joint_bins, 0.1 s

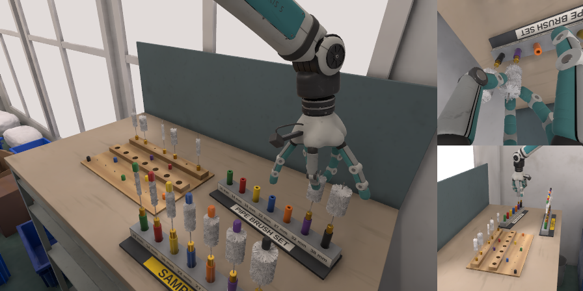R joints 14 54 68 -11 51 -32, 733 -210 196, 8 -18 -98, 91 40 1, 25, tips 0 -20 146, 89 -29 145, 12 17 146, -12 16 147, -89 -29 145. Torso joints 841. Base. Camera 288 -454 517, 52 71 -47, 81 -58 2

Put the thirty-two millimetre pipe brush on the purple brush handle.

128 130 127 128 127 129 15 128 130 126 128 128 128 127 126 126 129 126 126 128 128 128 128 128 128 128
